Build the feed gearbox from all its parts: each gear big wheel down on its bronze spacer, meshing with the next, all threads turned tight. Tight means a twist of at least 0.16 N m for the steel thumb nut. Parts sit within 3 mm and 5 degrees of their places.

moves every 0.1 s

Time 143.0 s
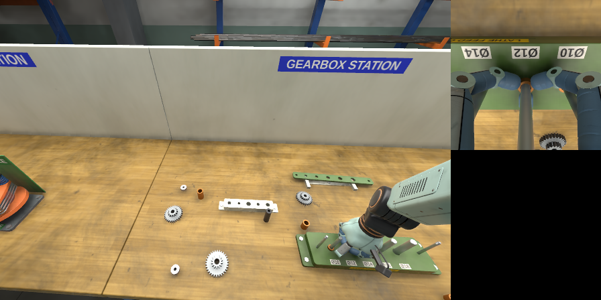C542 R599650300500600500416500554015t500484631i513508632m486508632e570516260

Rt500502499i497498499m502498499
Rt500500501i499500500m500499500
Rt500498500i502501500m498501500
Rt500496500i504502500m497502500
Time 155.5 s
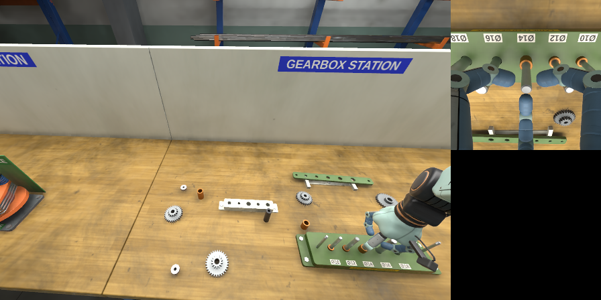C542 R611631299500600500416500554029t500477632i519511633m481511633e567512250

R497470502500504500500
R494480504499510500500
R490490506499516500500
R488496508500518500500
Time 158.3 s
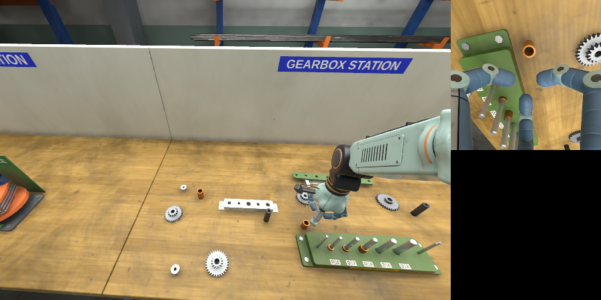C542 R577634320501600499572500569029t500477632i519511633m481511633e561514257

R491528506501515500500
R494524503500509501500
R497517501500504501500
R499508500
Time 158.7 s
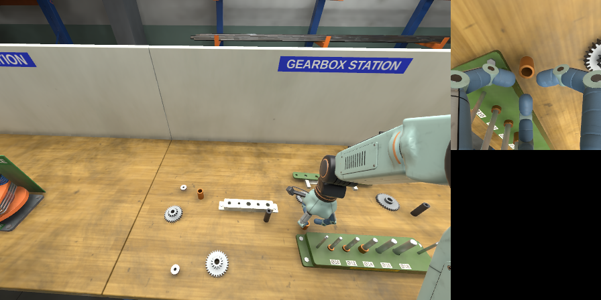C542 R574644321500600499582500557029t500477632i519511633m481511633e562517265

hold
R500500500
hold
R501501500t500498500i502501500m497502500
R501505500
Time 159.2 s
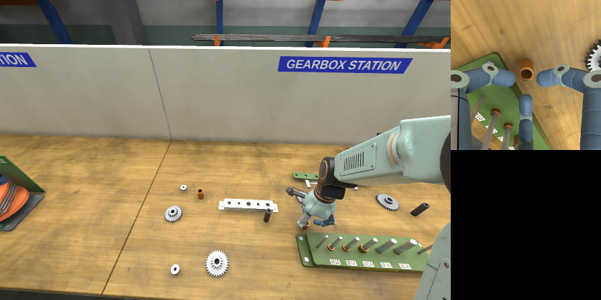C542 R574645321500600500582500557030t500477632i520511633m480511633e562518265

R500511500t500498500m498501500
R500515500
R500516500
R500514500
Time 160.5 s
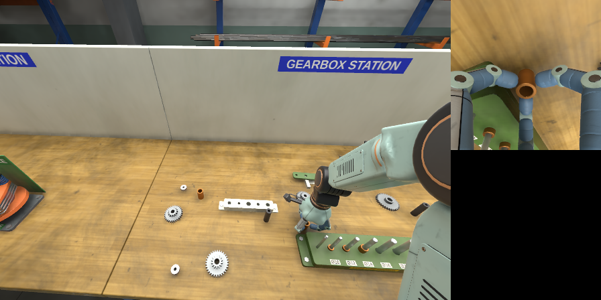C542 R574654322500600500582500557024t500481632i518510633m482510633e563521272

Rt500499500i499499499m501499499
Rt500502498i495497497m505497497
Rt500506496i491495494m509495494
Rt500509495i488493492m512493492
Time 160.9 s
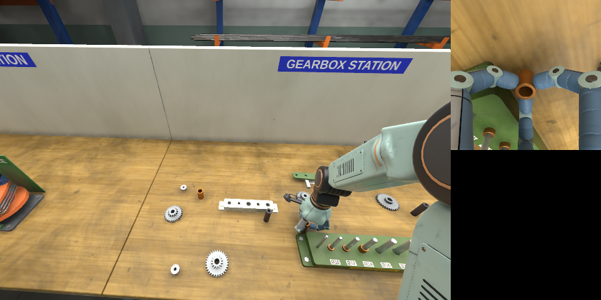C542 R574654322500600500582500557019t500482631i515508631m485508631e563521272

R500496500t500507496m511494493
R500490500
R502479499500498500500
R505466498500495500500
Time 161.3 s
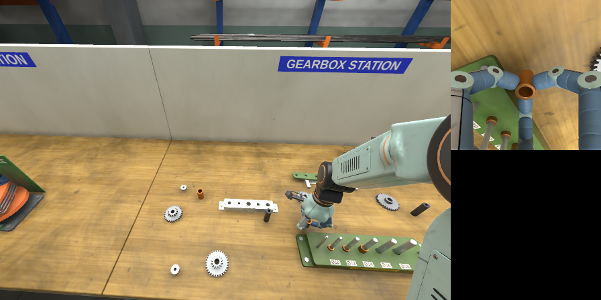C542 R575648321500600500581500559018t500483631i515508631m485508631e563519268

R509460496500490500500
R512463494500485500500
R515470493500483500500
R516476493500482500500
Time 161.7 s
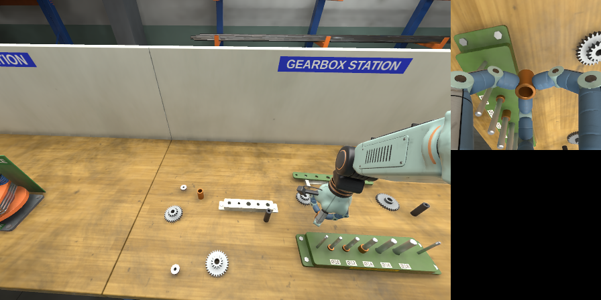C542 R581633319500600501566500575018t500483631i515508631m485508631e561513257

R516481492500481500500
R516485492499481500500
R516489493499482500500
R516491493500482500500
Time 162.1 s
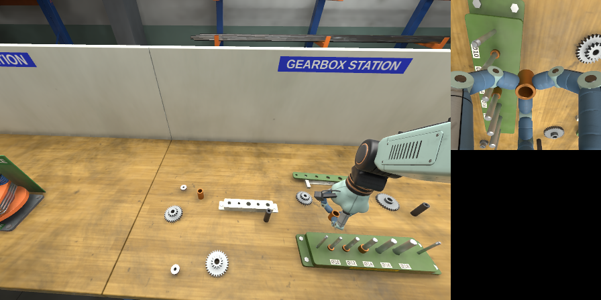C542 R588627315500600500542500591018t500483631i515508631m485508631e562512252

R516491493500482500500
R516492493500482499500
R516494493500482499500
R516495492500482500500
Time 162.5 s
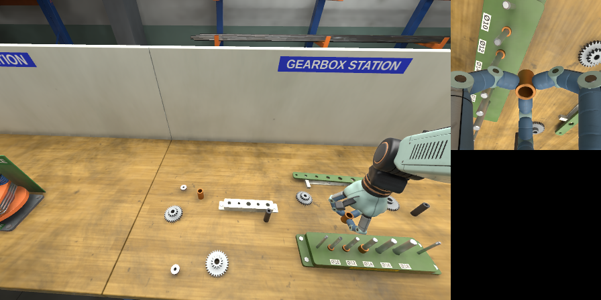C542 R595623312500600500516500599018t500483631i515508631m485508631e562511249

R517495492500481500500
R517496493500481500500
R516496493500482500500
R516496493499482500500
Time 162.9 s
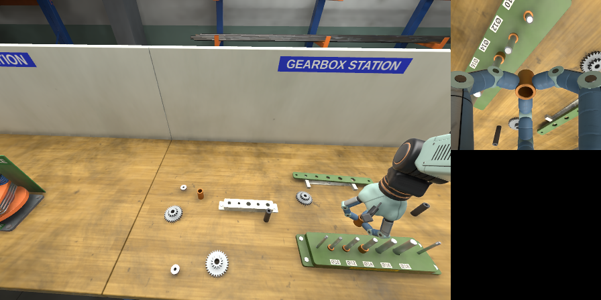C542 R602622309500600501488499599018t500483631i515508631m485508631e563510248

R516497492499481499500
R515497492500481499500
R516496493500482500500
R516497493500482500500
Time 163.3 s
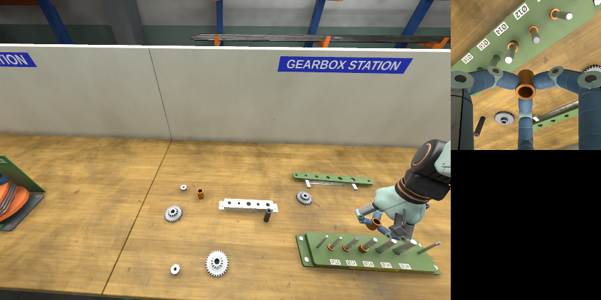C542 R609620306500600500461500592018t500483631i515508631m485508631e564510248

R516497493500481500500
R516497492500481500500
R516497492500482500500
R516498493500482500500
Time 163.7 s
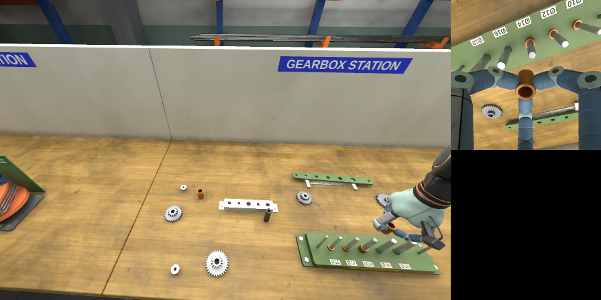C542 R616619302500600500437500578018t500483631i515508631m485508631e566511248

R516499493500482500500
R516499492500482500500
R515501493500483499500
R512503495500486499500
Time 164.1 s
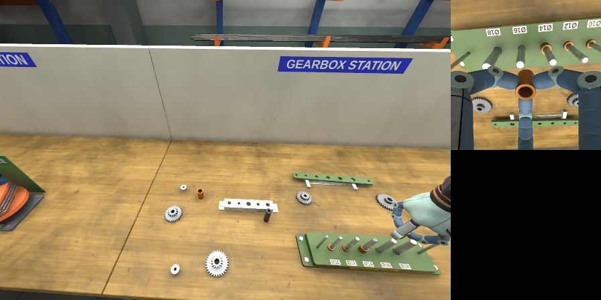C542 R622619300500600500421500561018t500483631i515508631m485508631e568511248

R508503497500491500500
R503502498
hold
hold
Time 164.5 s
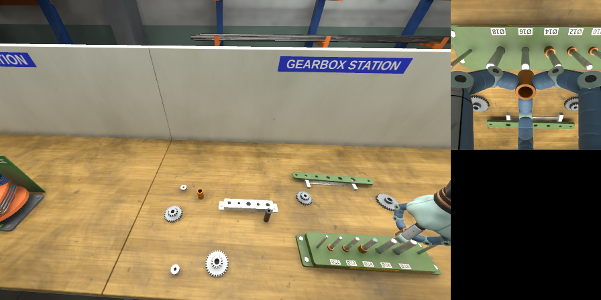C542 R624620299500600500416500554018t500483631i515508631m485508631e569512249

hold
R501506500
R501512500
R500516501
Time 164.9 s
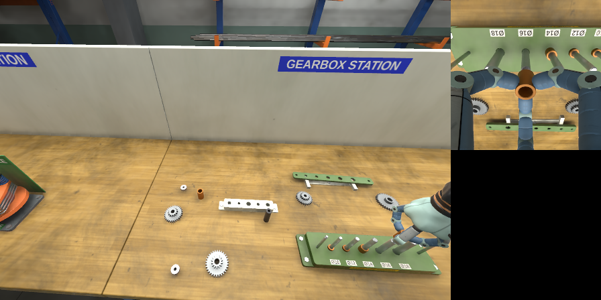C542 R624623299500600500416500554018t500483631i515508631m485508631e570512250

R500516501
R500516500
R500518499
R500524500
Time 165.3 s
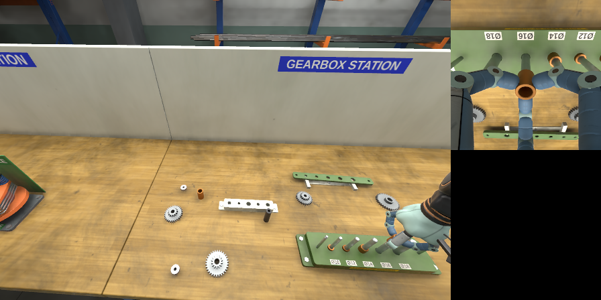C542 R624631299500600500416500554018t500483631i515508631m485508631e573514253

R500530500
R500532500
R500529500m511496493
R500521500
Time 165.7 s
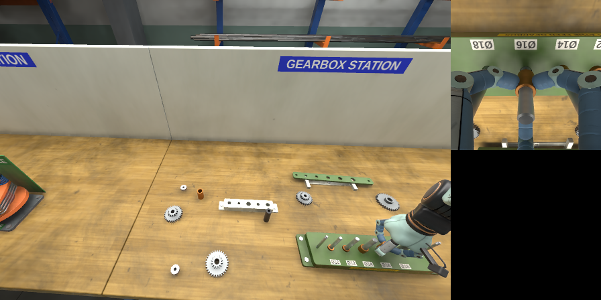C542 R624644299500600500416500554018t500483631i515508631m485508631e579518259

R500513500
R500505500
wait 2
Rt500505498i492495495m508496495
Rt500502499i497498498m503499498
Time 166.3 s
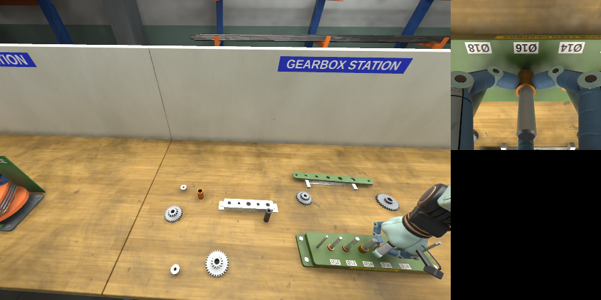C542 R624646299500600500416500554018t500483631i515508631m485509631e581519261

Rt500499500i501500500m499500500
Rt500497500i503502500m497502500
Rt500495500i504502500m496502500
Rt500493501i506504500m494503500
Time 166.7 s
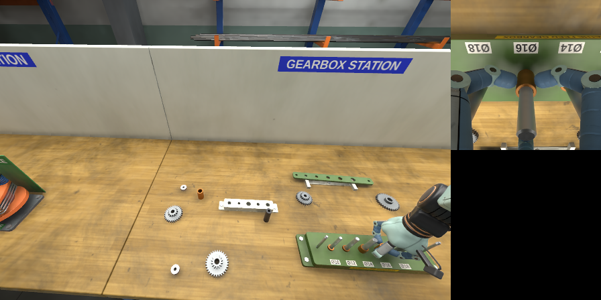C542 R624646299500600500416500554026t500479631i518510631m482511631e581519261

Ri504503501m496503501
Rt500497501m497502501
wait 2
R500499500
R500494500
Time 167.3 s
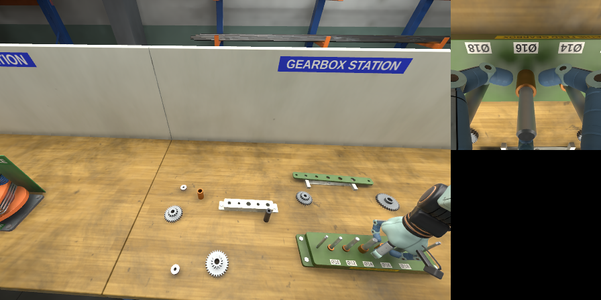C542 R624646299500600500416500554034t500474632i522513632m478513632e581519261

R500487500
R500476500
R500466500
R500462500
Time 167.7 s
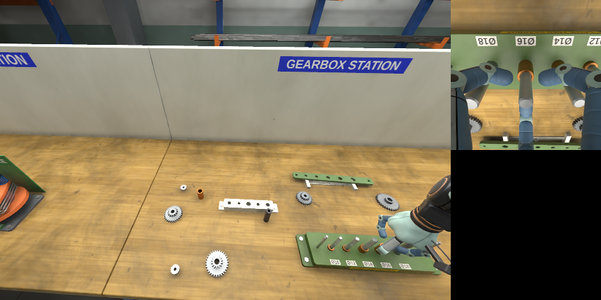C542 R624637299500600500416500554034t500474632i522513632m478513632e576516256

R499463500
R494470502
R486476506
R471486511
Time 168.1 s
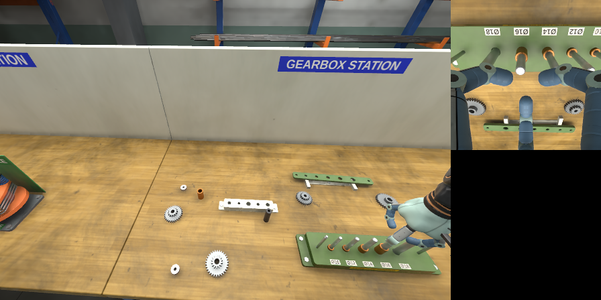C542 R621623300500600500416500554034t500474632i522513632m478513632e569512250

R457494516
R450500518
R449504519
R449506520500500500500
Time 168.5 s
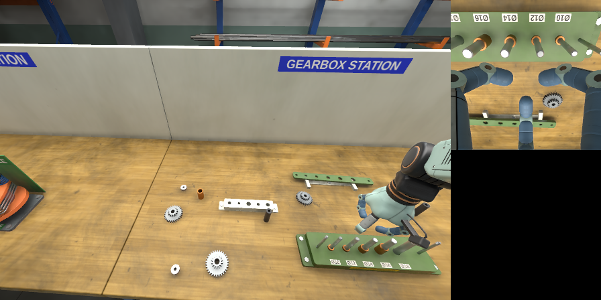C542 R601622307501600500416500554034t500474632i521513632m478513632e562510247

R448507520
R448508519
R448508519
R449507519
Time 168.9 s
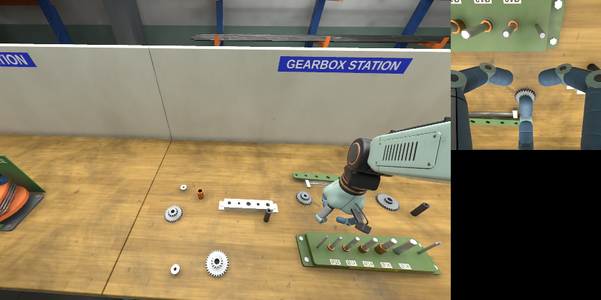C542 R579625315501600500416501554034t500474632i521513632m478513632e559510249

R449507520
R448508520
R448508520
R448508519
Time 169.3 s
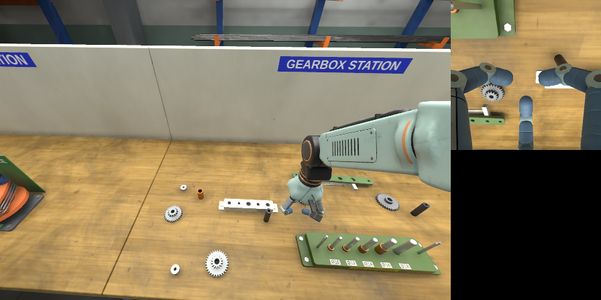C542 R556628324501600500416501554034t500474632i521513632m478513632e556512255

R449508519
R449507520
R448507520
R449508519
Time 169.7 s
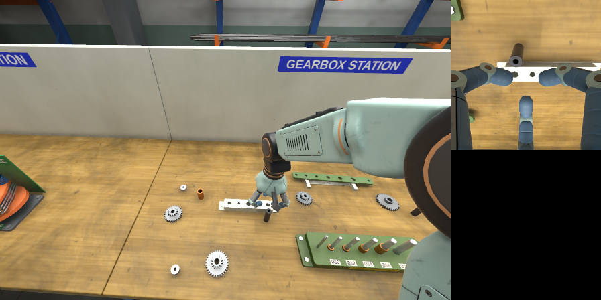C542 R534631332501600500416501554034t500474632i521513632m478513632e550517264

R448508519
R449508520
R449507520
R449507519
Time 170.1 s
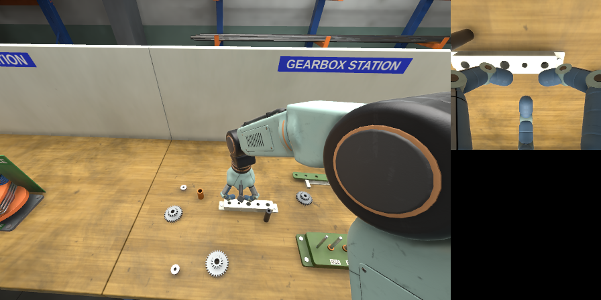C542 R511634340501600500416501554034t500474632i521513632m478513632e540524274

R449508518
R449508519
R450508519
R454509518
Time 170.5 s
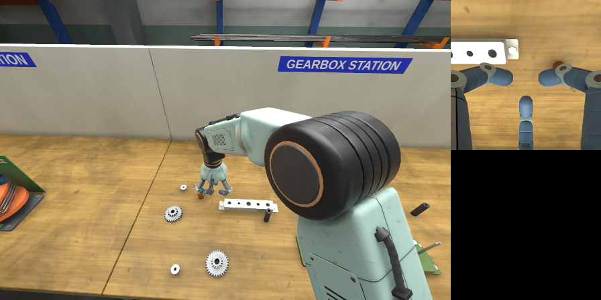C542 R492637347500600500416501555034t500474632i521513632m478513632e528534282

R459511515
R471511510
R484509506
R494505503
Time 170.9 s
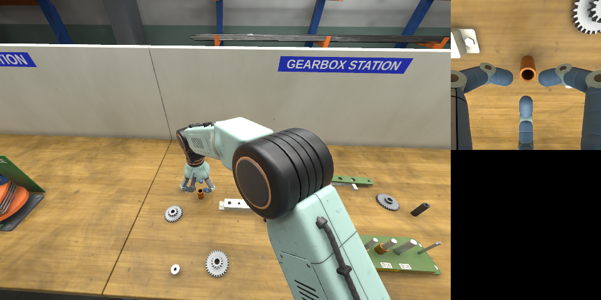C542 R476642352500600500416500554034t500474632i521513632m478513632e520543287

hold
hold
hold
hold
R500505500
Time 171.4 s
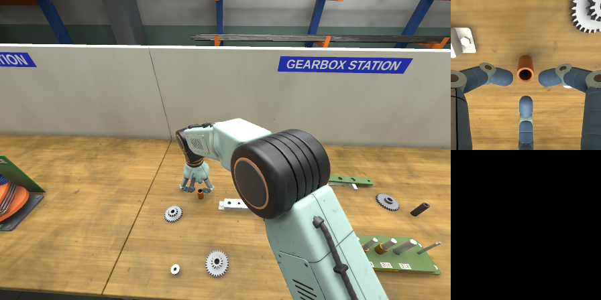C542 R476642353500600500416500554034t500474632i521513632m478513632e520543287

R500511500
R501515500
R500516501
R500514500
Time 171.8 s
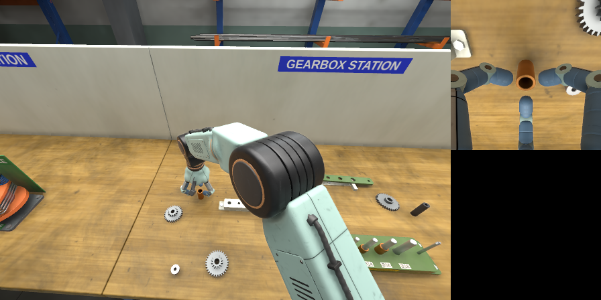C542 R476648353500600500416500554034t500474632i521513632m478513632e519546289

R500511500
R500506500
hold
hold
Rt500507500i496498500m504498500
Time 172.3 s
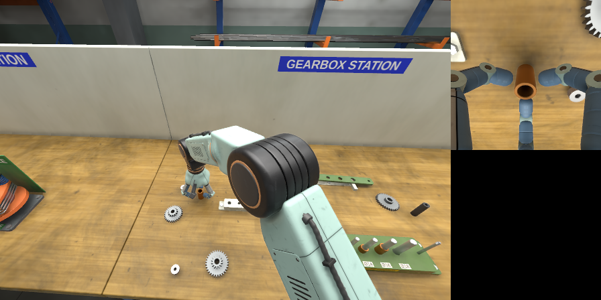C542 R476651353500600500416500554034t500474632i521513632m478513632e519547290

hold
Ri496497500m504498500
Rt500503500i496497500m504497500
Rt500500499i498498499m502498499
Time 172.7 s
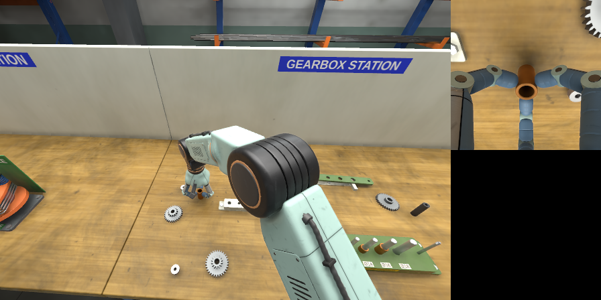C542 R476651353500600500416500554024t500481633i517510632m482511632e519547289

Rt500503497i494497496m506496496
R500499500t500505496i492496494m508495494
R501494500m508496495
R503486499t500506498i492496496m508496496
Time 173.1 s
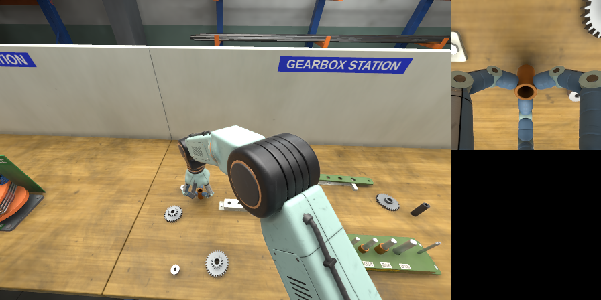C542 R476650353500600500416500554021t500482631i516509631m483509631e519546289

R512477496
R523470492m508496496
R535471488t500506496i491495494m510495494
R543477485t500507495i490494493m511494493
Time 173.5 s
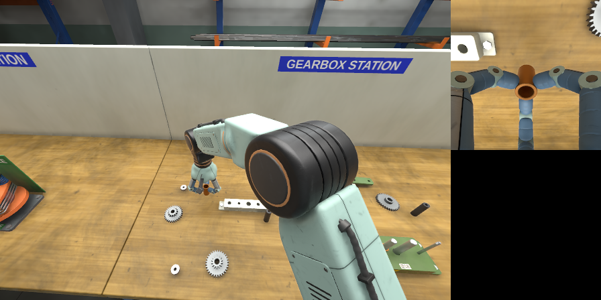C542 R485639349499600500416499554020t500482632i516509631m484509632e526536284

R548482484
R549486483t500507496
R550489482
R550491482
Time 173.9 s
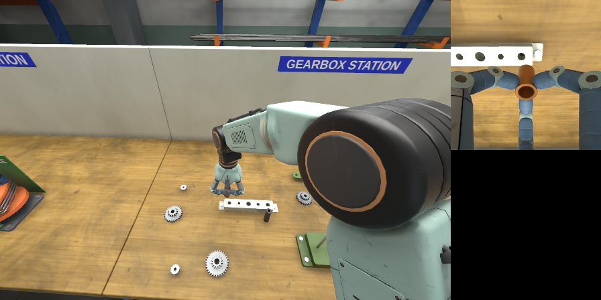C542 R506633342499600501416499554020t500483631i516509631m484510631e538525275

R551492483
R551492483
R552492482
R551492482
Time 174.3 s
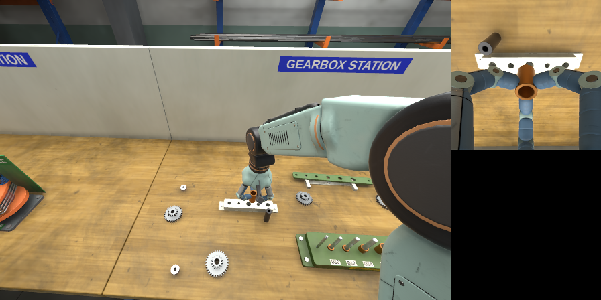C542 R529629335499600501416499554020t500483631i516509631m484509631e548518265

R551492483
R550493483
R551493483
R552492482
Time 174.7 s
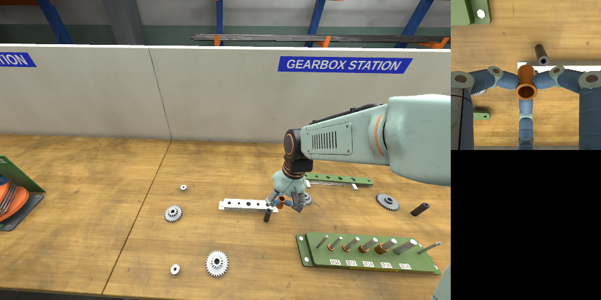C542 R548627328499600501416499554020t500483631i516509631m484509631e555513256

R551492482
R550492483
R551492483
R551493483
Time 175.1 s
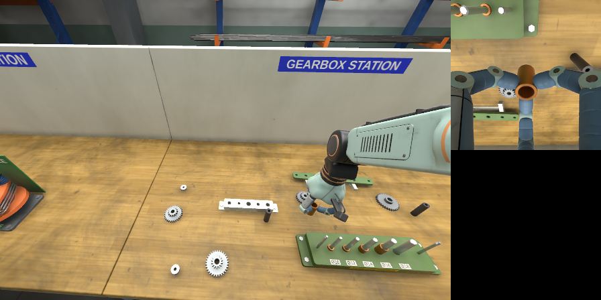C542 R574623320499600501416499554020t500483631i516509631m484509631e559511249

R551493483
R552492483
R552492483
R552492483
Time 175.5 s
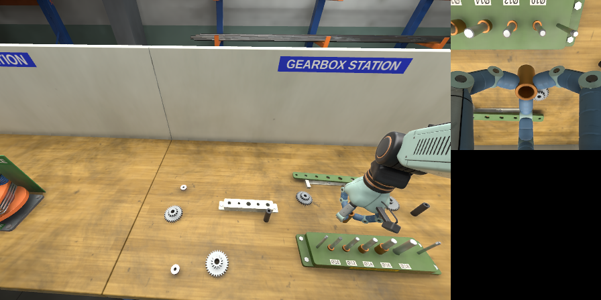C542 R596620312499600501416499554020t500483631i516509631m484509631e561510247

R552492483
R551493484
R551494484
R552494483
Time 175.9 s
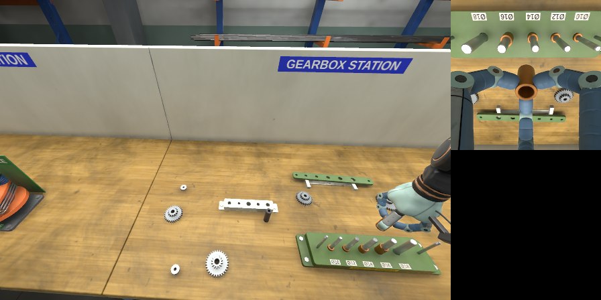C542 R618617305500600501416499554020t500483631i516509631m484509631e567511249

R549495484
R543498486
R530502491
R517504495
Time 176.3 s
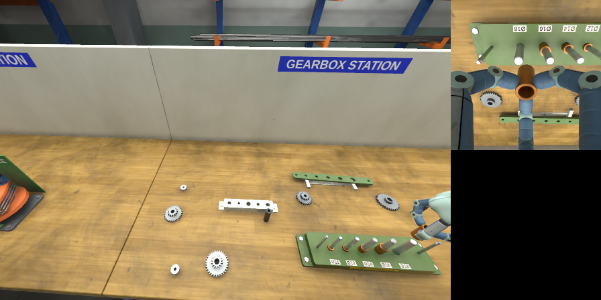C542 R636616299500600500416500554020t500483631i516509631m484509631e575513251

R507503498
hold
R500500500
hold
R500501500i490493493
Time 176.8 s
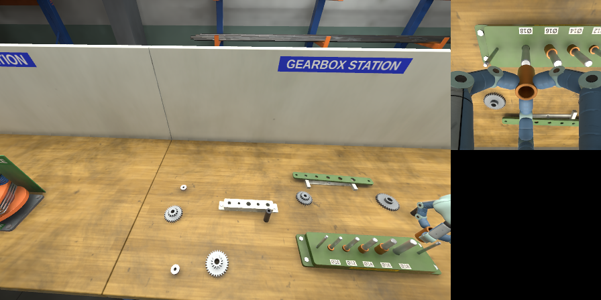C542 R638617298501600500416500554020t500483631i516509631m484509631e576514252

R500506500
R501511500
R501515500
R500516500
